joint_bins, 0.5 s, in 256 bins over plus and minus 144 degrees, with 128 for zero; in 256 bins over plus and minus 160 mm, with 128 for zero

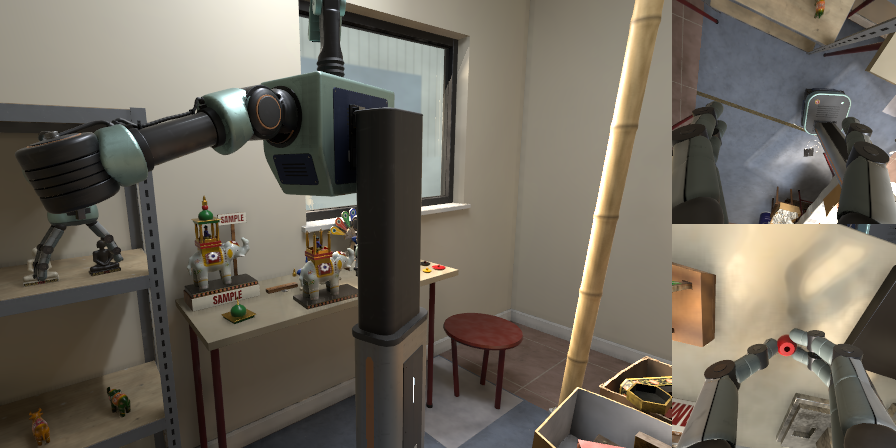R joints -4 46 62 49 -67 -110, 341 -597 42, -1 -3 -100, 1 100 -3, 12, tips 0 -14 145, 12 14 146, -12 16 146. L joints 0 72 113 -106 97 -67, 406 448 339, 1 0 -100, 0 -100 0, 126, tips 0 75 145, 12 -74 147, -12 -74 147. Torso joints 887. Base. Camera -504 743 550, 59 -79 -17, -80 -59 -2

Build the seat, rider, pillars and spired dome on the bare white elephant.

104 138 155 124 130 142 0 128 128 128 128 128 128 128 128 128 129 127 128 127 129 128 255 128 128 128 128 128 128 128 128 128 128 128 128 128
